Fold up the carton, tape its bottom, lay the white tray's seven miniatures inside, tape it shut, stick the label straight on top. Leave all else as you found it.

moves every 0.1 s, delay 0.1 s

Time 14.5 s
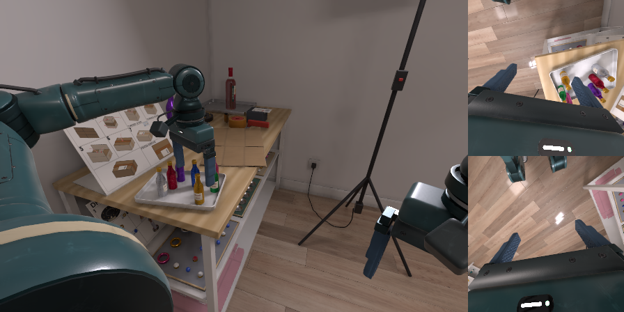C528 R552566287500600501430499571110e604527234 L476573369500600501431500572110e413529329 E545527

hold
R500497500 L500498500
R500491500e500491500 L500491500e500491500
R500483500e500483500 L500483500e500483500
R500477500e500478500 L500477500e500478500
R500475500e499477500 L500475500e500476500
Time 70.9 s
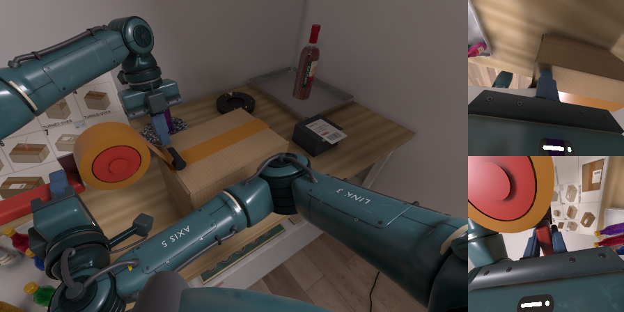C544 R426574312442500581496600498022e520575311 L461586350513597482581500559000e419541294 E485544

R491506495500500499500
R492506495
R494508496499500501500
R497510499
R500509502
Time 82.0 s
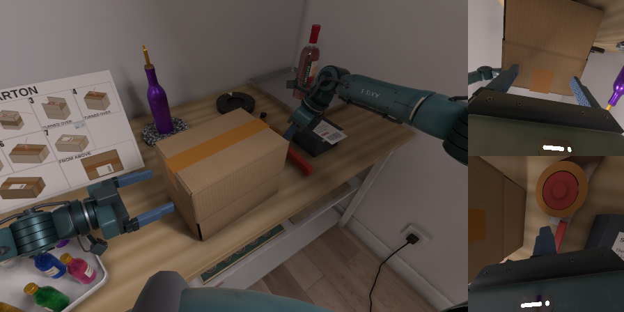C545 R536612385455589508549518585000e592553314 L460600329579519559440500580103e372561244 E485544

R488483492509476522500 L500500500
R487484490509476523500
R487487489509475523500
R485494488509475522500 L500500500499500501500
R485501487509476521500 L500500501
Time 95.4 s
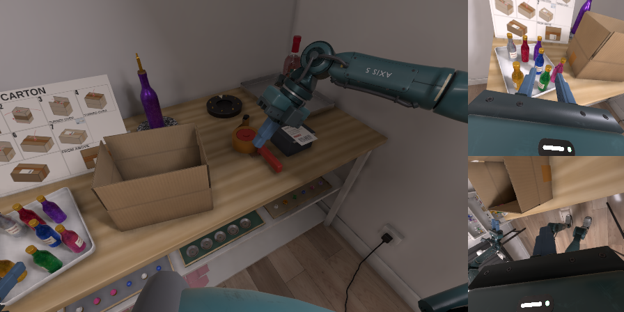C545 R512589353446582480576558529000e597544313 L389617294488534593599500513038e367543201 E485544

L502515527
L502515529
L501513525500500500496
L500509518
L499506512
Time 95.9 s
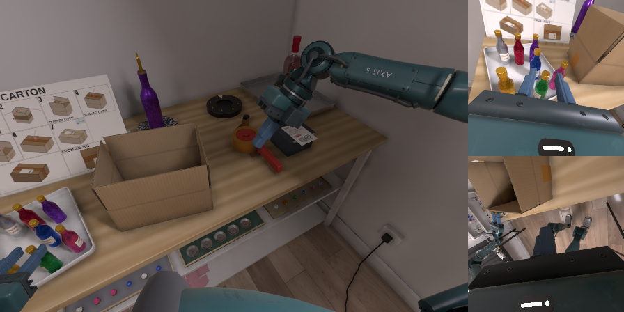C545 R512589353446582480576557529000e597544313 L389623307488534593599500513034e366553209 E485544

L499503506
hold
hold
L500500500500500500466
hold
hold
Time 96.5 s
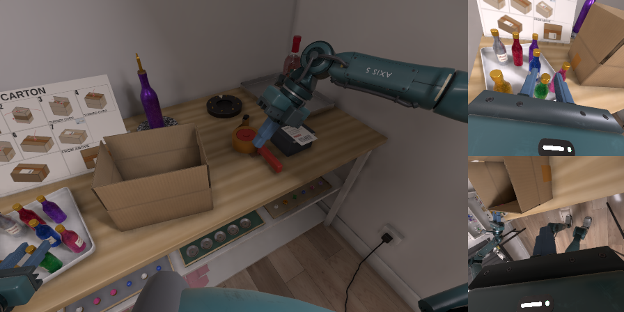C545 R512589353446582480576558529000e597544313 L389625309488534593599500513029e367555211 E485544

hold
hold
hold
L500499500
L500493500
L500488500
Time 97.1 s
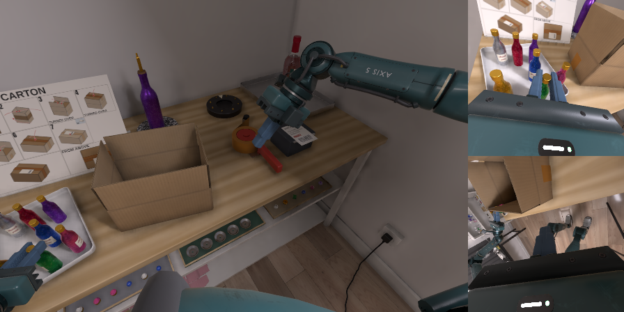C545 R512589353446582480576558529000e597544313 L389624309488534593599500513015e367555211 E485544

L500491500
hold
L500499500
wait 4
L500501500
hold
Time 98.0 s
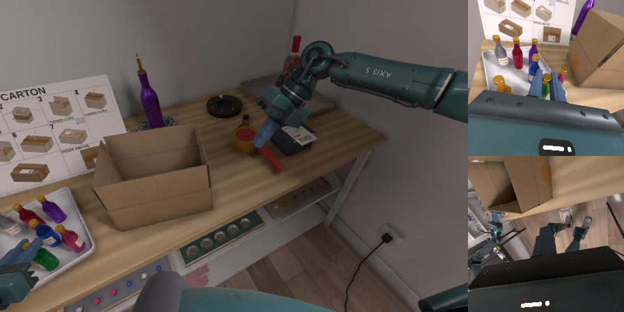C545 R512589353446582480576558529000e597544313 L389621309488534593599500513015e366553209 E485544

hold
hold
L502470502505501500500
L504441504509501500500
L506431506509500499500
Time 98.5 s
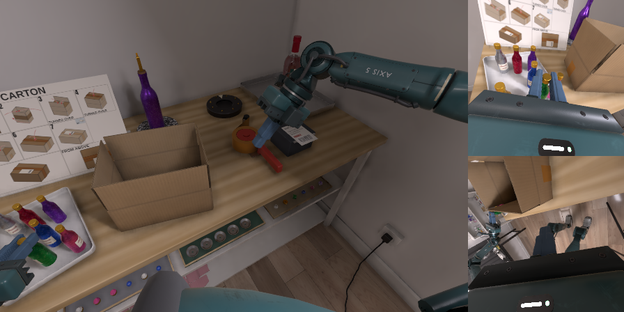C545 R512589353446582480576557529000e597544313 L390612310488530595599499512015e366551208 E485544

L509432510509498497500
L516436517508498494500
L524442523507499492500
L530450531506501490500
L536458537505503488500
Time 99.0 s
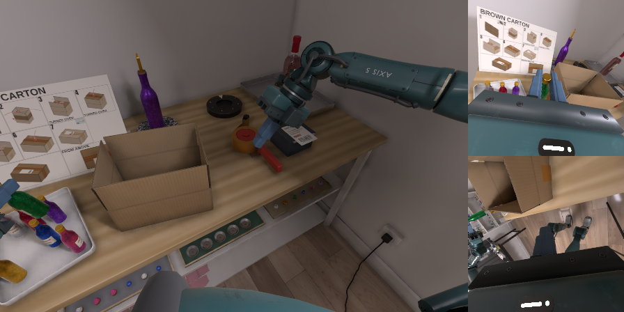C545 R512589353446582480576558529000e597544313 L399578318489517598598488513015e366543204 E485544

L545467539502505487500e498524548
L551476537498506487500e501521556
L554486539493506488500e506517565
L552498540488506489500
L552507541484506491500
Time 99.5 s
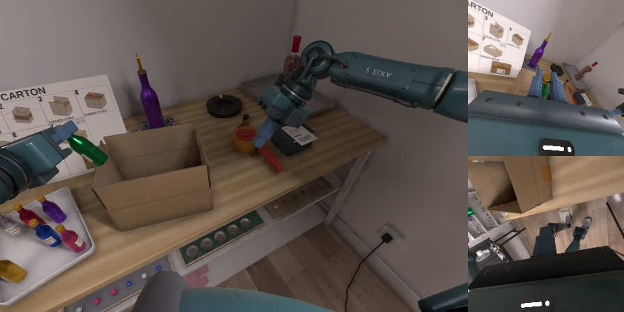C545 R512589353446582480576557529000e597544313 L422564337501521598594467506015e367554231 E485544

L551514540480506494500
L551521540475505497500
L548527537471503499500
L542535530467501500500
L535542524464499501500
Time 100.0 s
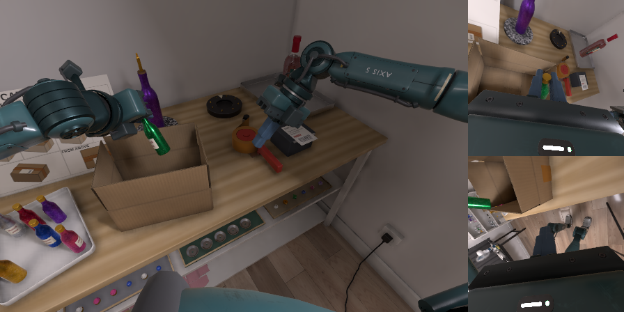C545 R512589353446582480576557529000e597544313 L452575360513563577592463515015e384552269 E485544

L520548514472499504500
L505552505482501507500
L496556502487502508500
L495555502488502507500
L497553502489501504500
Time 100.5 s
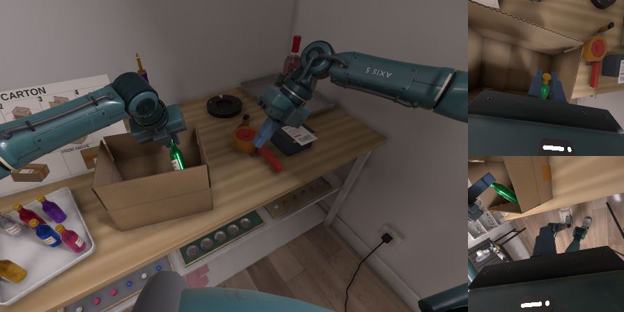C545 R512589353446582480576557529000e597544313 L459603366505590543595482526015e405553286 E485544

L498547502490501500500
L498544501491501498500
L499542502492501498500
L499535502495501499500
L499528502
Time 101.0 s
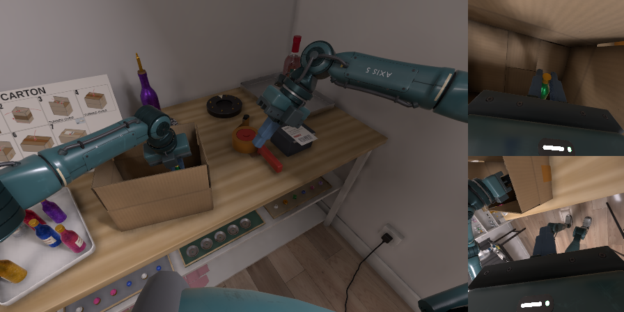C545 R512589353446582480576557529000e597544313 L458628368506596526595486527015e416564289 E485544

L498524503500500500500
L499524504
L499522503
L500520502
L499512501
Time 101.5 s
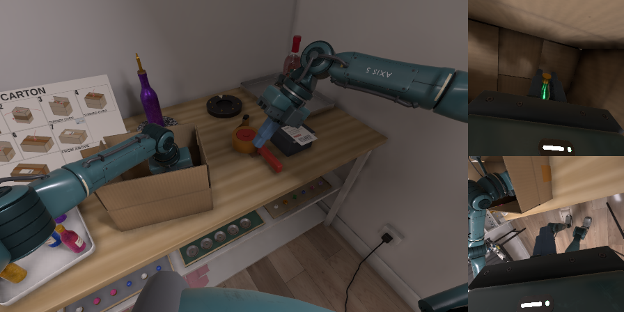C545 R512589353446582480576557529000e597544313 L458640369507597525595486527015e424570289 E485544

L499505500
hold
hold
L500500500500500500511
hold
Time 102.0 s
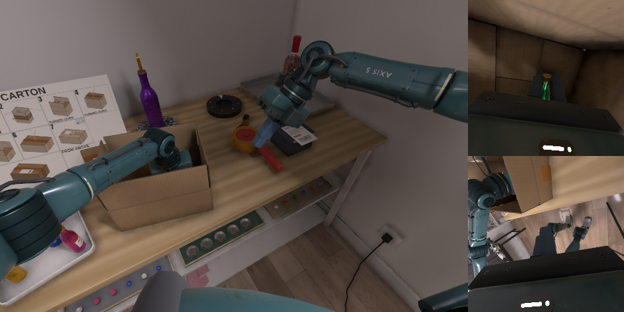C545 R512589353446582480576558529000e597544313 L458643369507597525595486527015e425571289 E485544

hold
hold
L500499501
L500486501e493491502
L501469501501501500512e484483503
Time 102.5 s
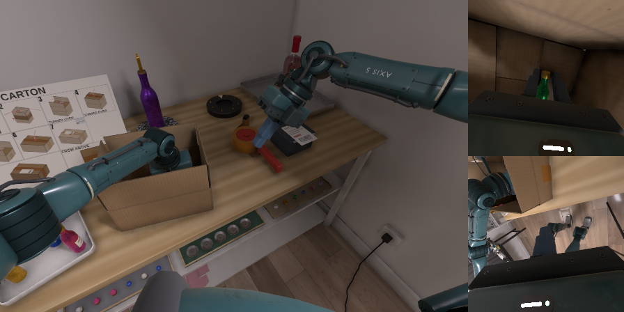C545 R512589353446582480576558529000e597544313 L458643369507597525595486527026e426571289 E485544

L500450501505506499500
L501437502511511498500
L499430503514512498500
L497428502514511499500
L486430498514508499500
